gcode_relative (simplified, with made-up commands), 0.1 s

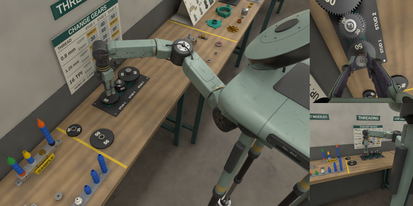R 793 215 88, 0 -1 -100, -100 2 0, 29. Base. Camera -24 648 1015, 48 -44 -76, -68 -73 0

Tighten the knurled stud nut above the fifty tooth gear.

G91 G1 X0.0 Y0.0 Z0.0 A0.0 B0.0 C0.0 S19.4
